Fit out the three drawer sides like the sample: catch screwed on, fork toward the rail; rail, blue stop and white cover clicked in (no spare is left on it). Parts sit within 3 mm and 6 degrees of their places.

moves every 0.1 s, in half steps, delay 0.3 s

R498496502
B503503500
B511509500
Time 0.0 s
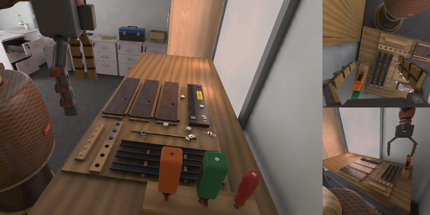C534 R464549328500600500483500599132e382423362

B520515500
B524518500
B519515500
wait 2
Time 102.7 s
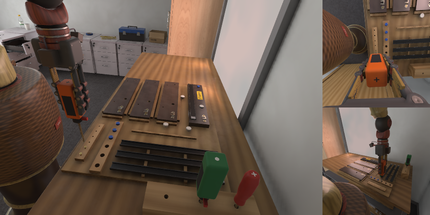C534 R444574352501600500599499488041e382424375

hold
R498496500
hold
hold
hold
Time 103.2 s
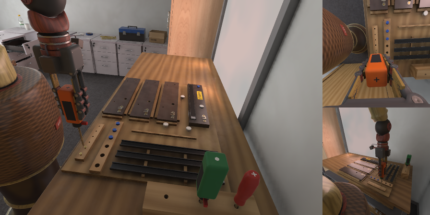C534 R444576352501600499599499488041e382424375

hold
hold
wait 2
R498496502
hold
hold
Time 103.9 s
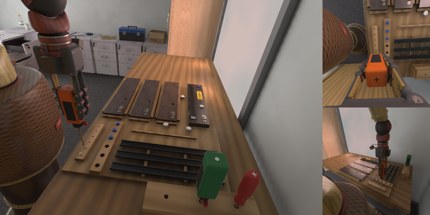C534 R445576352501600499599499488041e383424375

hold
R499498504
R502502509
R502504509
R501502504
R498500500
R496500499
R496500499
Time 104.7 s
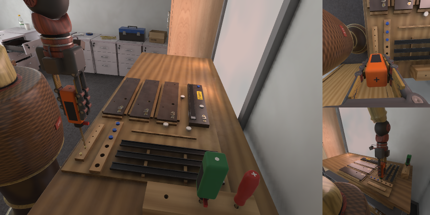C534 R445577354501600499599499488041e384425375

R498500500
R498498500
R496498501
R496498501
R496500501
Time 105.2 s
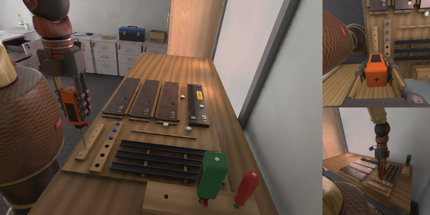C534 R445578354501600499599499488041e385425374

hold
hold
hold
R498478500
R500456500
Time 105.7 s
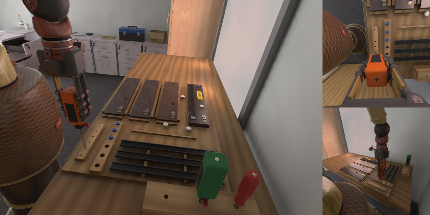C534 R445578354501600499599499488041e385425374

R512434509
R528432522
R557448541
R580470556
R592488565
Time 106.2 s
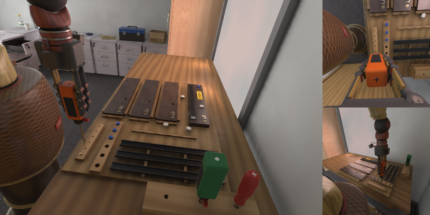C534 R446570355501600499599499488041e378422377

R594494566
R592496565
R590496567
R590496567
R592496567
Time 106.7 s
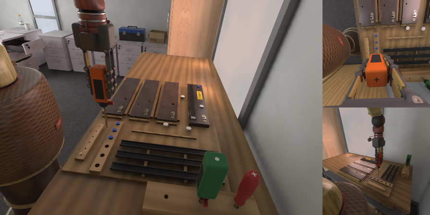C534 R467565369500600499599500488041e392425379

R594496566
R594496566
R594494566
R592494565
R592496565
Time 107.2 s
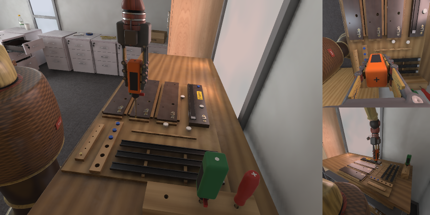C534 R490565386500600499599500488041e409431384

R590498565
R589506562
R580514554
R553528536
R527534518
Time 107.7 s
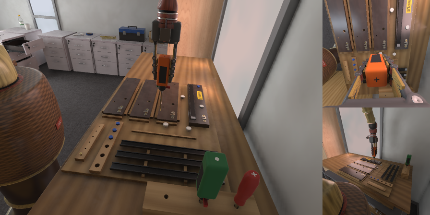C534 R513566402500600499599500488041e426440392

R505522503
R498504498
hold
hold
hold
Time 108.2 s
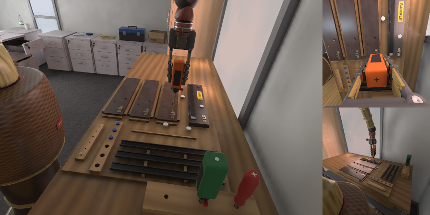C534 R524573410501600499599499488041e434447395

R500496498
hold
R499494496
hold
R499494496
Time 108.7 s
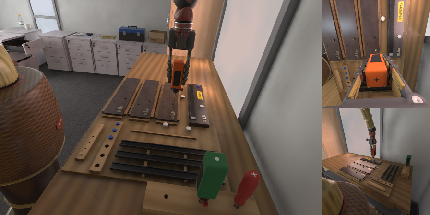C534 R524573410501600499599499488041e434447395

hold
hold
R498500502
R499506504
R499508504
R500504500
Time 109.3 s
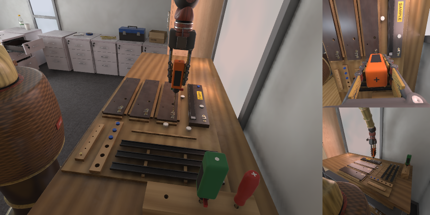C534 R524573409501600499599499488041e434447395

R498500498
R497498497
R497498497
R498498498
hold
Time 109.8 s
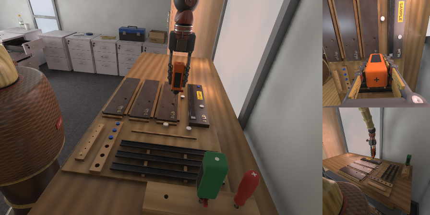C534 R524575410501600499599499488041e435448395

hold
hold
hold
hold
hold
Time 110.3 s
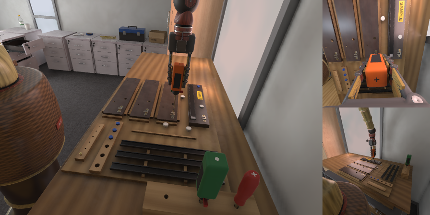C534 R524576410501600499599499488041e435448395

hold
R498498498
hold
R497498497
R496500499
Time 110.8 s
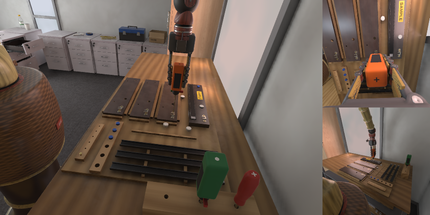C534 R524576410501600499599499488041e435448395

hold
hold
hold
hold
hold
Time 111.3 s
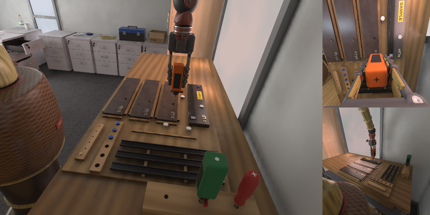C534 R524576410501600499599499488041e435448395

hold
hold
hold
hold
hold
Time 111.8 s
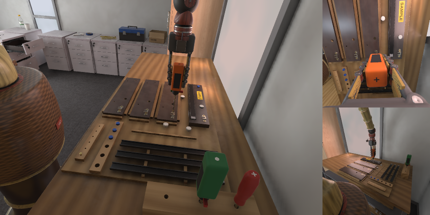C534 R524576410501600499599499488041e436449395

hold
hold
hold
hold
R497502495
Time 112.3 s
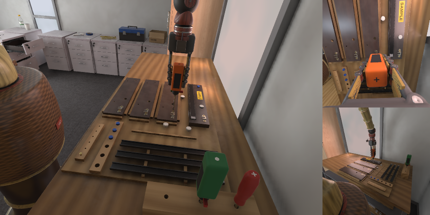C534 R524576410501600499599499488041e436449395

R497504495
R497506497
R498508498
R497512497
R497514497
